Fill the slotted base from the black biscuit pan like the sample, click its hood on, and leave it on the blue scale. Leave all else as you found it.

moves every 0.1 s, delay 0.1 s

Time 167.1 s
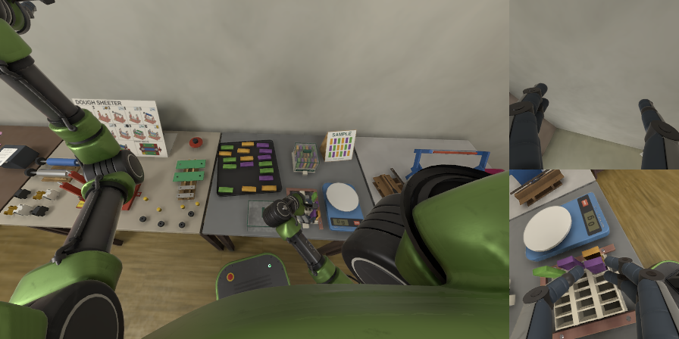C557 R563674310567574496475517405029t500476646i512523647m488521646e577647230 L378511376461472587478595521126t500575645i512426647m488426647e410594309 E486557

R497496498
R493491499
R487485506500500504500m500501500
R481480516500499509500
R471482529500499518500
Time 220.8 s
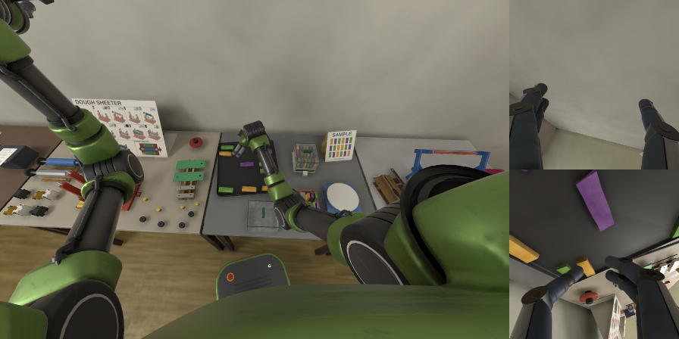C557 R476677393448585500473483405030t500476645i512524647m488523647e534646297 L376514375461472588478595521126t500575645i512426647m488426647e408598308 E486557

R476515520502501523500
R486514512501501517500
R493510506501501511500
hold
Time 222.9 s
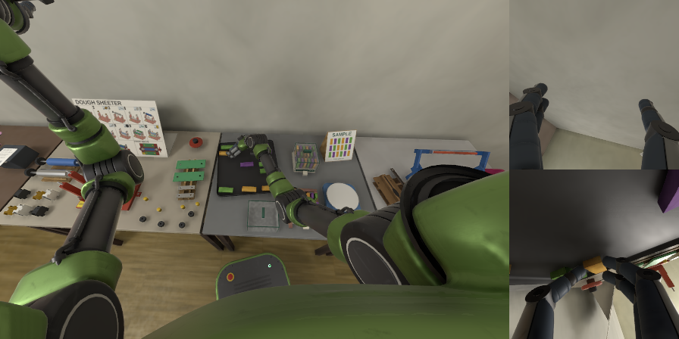C557 R466690401425567502479479405022t500480645i512520647m488518646e534643302 L376514375461472588478595521126t500575645i512426647m488426647e408598308 E486557

hold
Ri500492498
R501499498
R500495499
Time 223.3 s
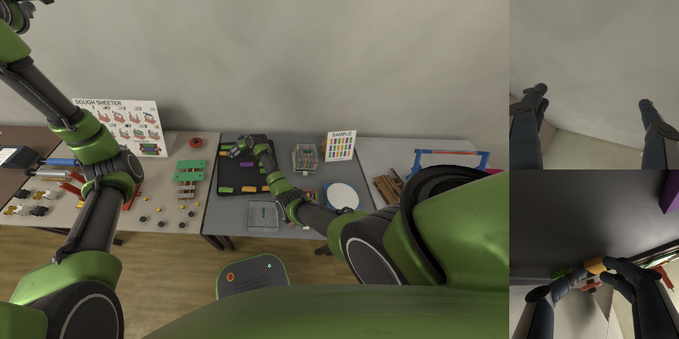C557 R466691401426567501479479405019t500481644i512520646m488515645e534643302 L376514375461472588478595521126t500575645i512426647m488426647e408598308 E486557

R502488496500500499500
R506482492500500497500t500504499i500493498
R515478483499500492500t500501500i500495499m500502501
R523478472498500486500m500503501
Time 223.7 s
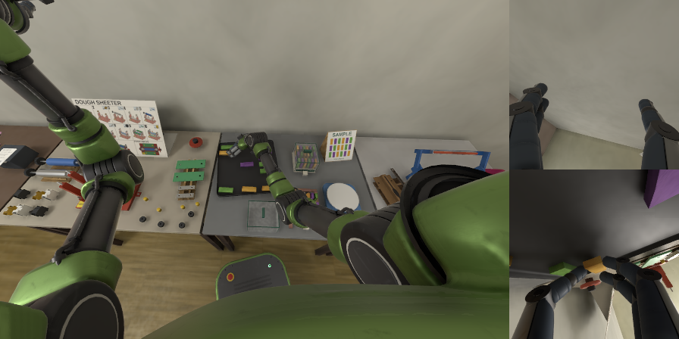C557 R467687399427569501479479405019t500481645i512520647m488515645e535644300 L376514375461472588478595521126t500575645i512426647m488426647e408598308 E486557

R533478461498499479500
R541479451498499474500t500503499m500501500
R547480445498499472500t500504499i500494498m500499500
R550481441497499472500t500505499
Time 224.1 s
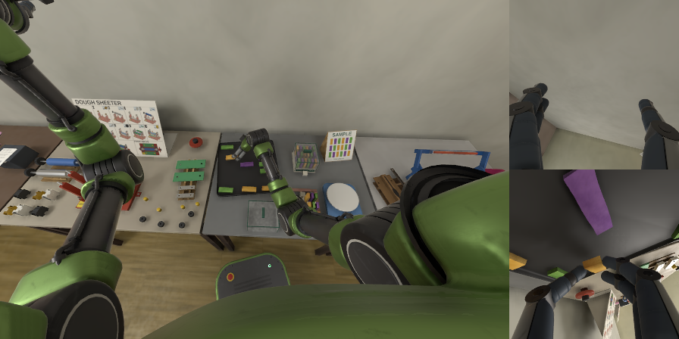C557 R479680386445584500475483405021t500480645i512520647m488517646e536648293 L376514374461472588478595521126t500575645i512426647m488426647e408598308 E486557

R552483439497499473500i500493498m500498500
R553484439497499474500t500506498i500492498m500498499
R553486439497499475500
R553487439497499476500t500506498m500498499
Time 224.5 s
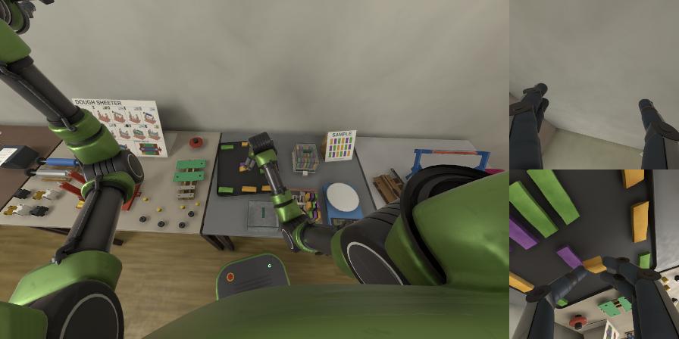C557 R496675367473596497471489405019t500481645i512520647m488515645e540653281 L376514375461472588478595521126t500575645i512426647m488426647e408598308 E486557

R553489438497499476500i500491498
R553490438497499476500
R554491439497499475500
R554492439497499475500
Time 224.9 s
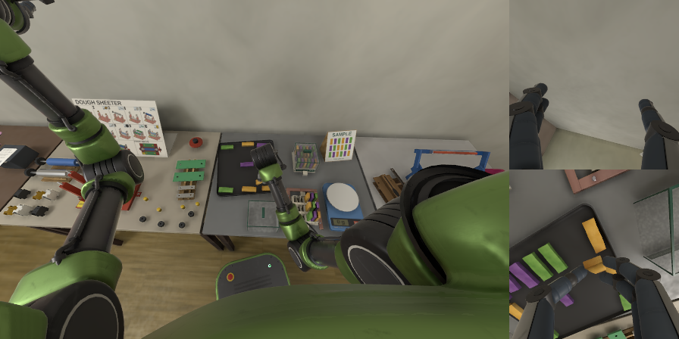C557 R514672347499600495469495405019t500481645i512520647m488514645e545656268 L376514375461472588478595521126t500575645i512426647m488426647e408598308 E486557

R554493440496499474500
R554494440496499473500
R554495442496499471500
R552498444497499470500
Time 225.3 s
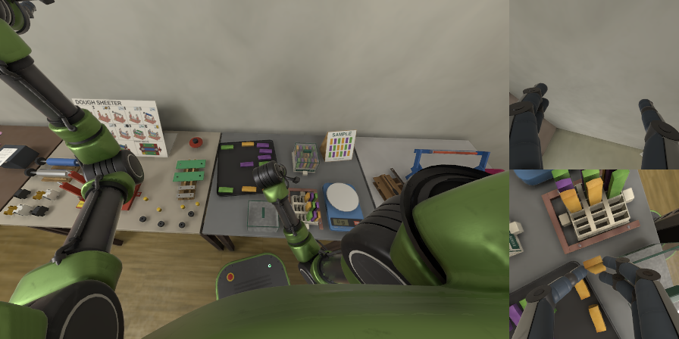C557 R534666329528596492470501405018t500481645i512520647m488514645e555654256 L378511376461472587478595521126t500575645i512426647m488426647e410594309 E486557

R547500451497499470500
R539503461497498473500t500505499i500490497
R530504473497499478500
R521505483498499484500t500503500i500492497m500501501
